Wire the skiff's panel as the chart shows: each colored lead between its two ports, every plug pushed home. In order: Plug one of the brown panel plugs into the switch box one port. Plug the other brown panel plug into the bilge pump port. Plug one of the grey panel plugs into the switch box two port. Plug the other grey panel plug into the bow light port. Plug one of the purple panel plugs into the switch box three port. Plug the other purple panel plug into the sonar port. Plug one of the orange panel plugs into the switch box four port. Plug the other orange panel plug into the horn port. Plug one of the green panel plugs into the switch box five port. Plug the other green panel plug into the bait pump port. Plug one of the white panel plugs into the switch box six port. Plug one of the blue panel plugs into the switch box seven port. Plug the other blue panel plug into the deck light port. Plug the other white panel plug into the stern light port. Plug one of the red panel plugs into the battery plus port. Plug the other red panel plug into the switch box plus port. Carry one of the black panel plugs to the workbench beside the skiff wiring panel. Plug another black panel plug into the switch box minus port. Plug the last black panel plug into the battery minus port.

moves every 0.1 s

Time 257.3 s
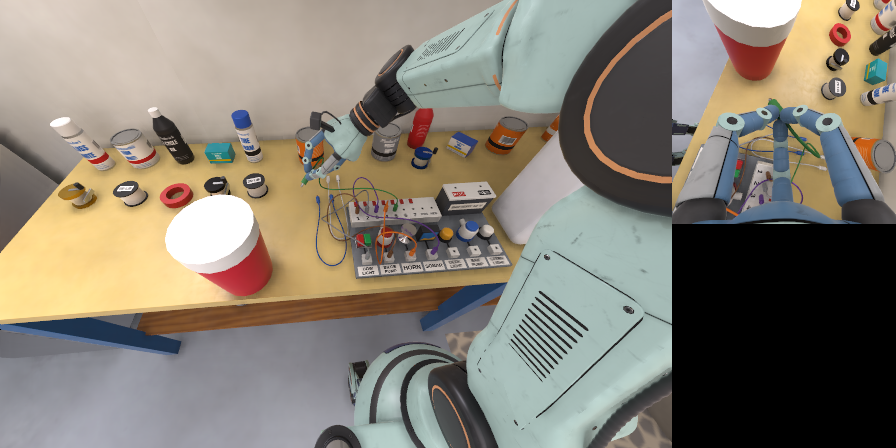C555 R487585353431573499502503600005t500485647i507500643m491500643e545509275 E495555

R527455540529496502500
R529456538528496500500
R532457537528497498500
R535458536527497497500
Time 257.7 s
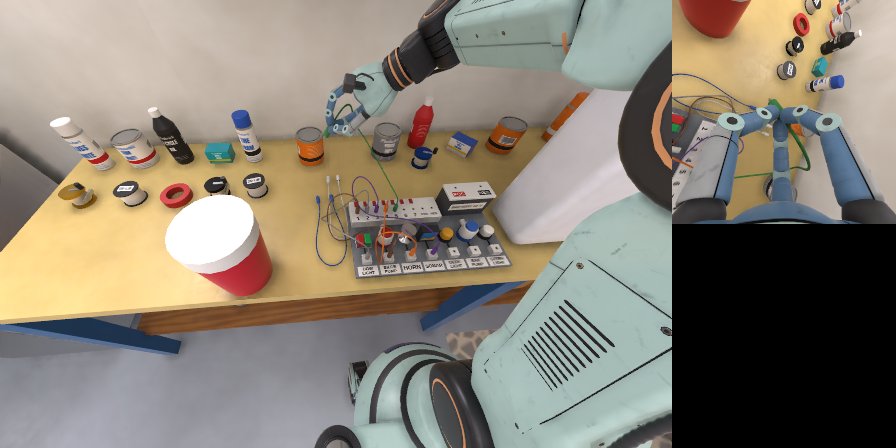C555 R500565371431569525495462592005t500485647i507500643m491500643e549508270 E495555

R538458533527498495500
R542460529526499493500
R545462525525500492500
R549466519522500491500
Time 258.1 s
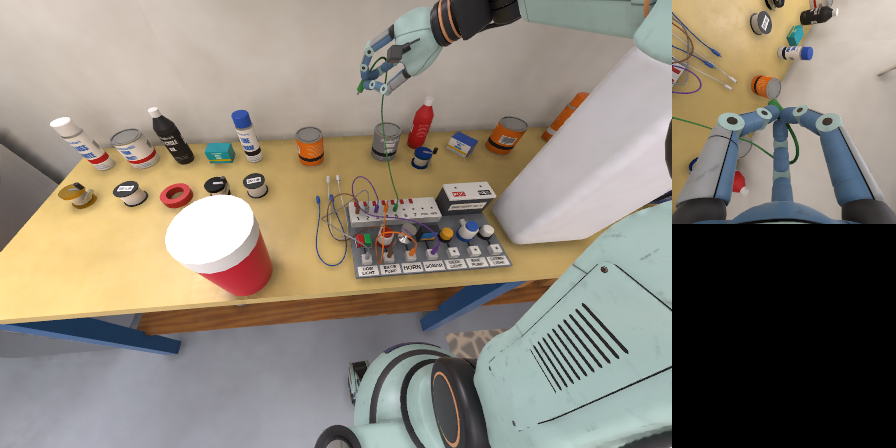C555 R520548383438562548487432572005t500485647i507500643m491500643e551507267 E495555

R554470512520501489500
R557479504518503488500
R558489496515504488500
R558503487510505488500
